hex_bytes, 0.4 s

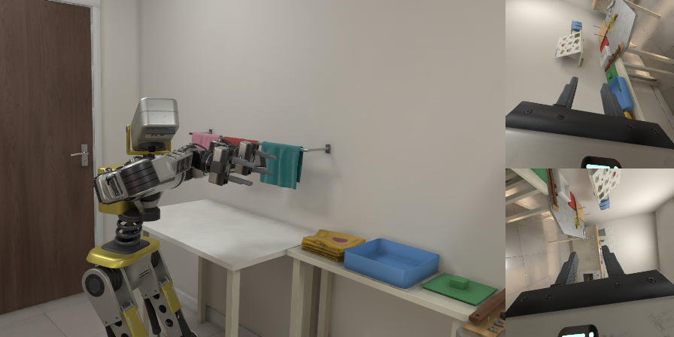R 0 231 1331, 92 18 -36, 16 -98 -6, 44. L 72 230 1523, 92 17 -35, -16 99 5, 44. Base. Camera 649, 1 16 99, 100 -4 0

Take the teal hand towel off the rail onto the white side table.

80A7FE7FE8008008009968008008008008008009AA800800B28
